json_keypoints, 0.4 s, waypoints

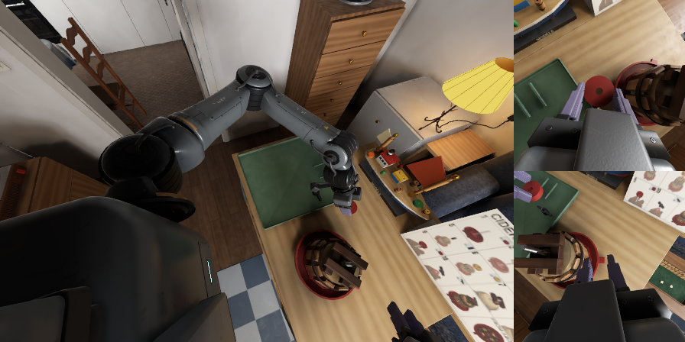R 500 -195 248, 42 44 -79, 72 -69 0, 30. L 548 109 212, 39 -35 -85, -67 -74 -1, 53. Base. Camera 180 59 824, 14 42 -90, 95 -32 0
{"right": {"points": [448.7, -248.7, 342.2, 481.6, -178.1, 247.6, 517.7, -212.8, 247.5]}, "left": {"points": [500.9, 151.4, 313.6, 523.4, 82.3, 211.3, 572.6, 136.5, 211.8]}, "base": [0.0, 0.0, 0.000]}

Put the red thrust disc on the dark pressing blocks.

{"right": {"points": [449.0, -248.7, 342.0, 482.0, -178.1, 247.4, 518.0, -212.7, 247.3]}, "left": {"points": [431.1, 52.4, 392.0, 467.4, -8.4, 290.0, 501.7, 44.8, 290.2]}, "base": [0.0, 0.1, 0.000]}
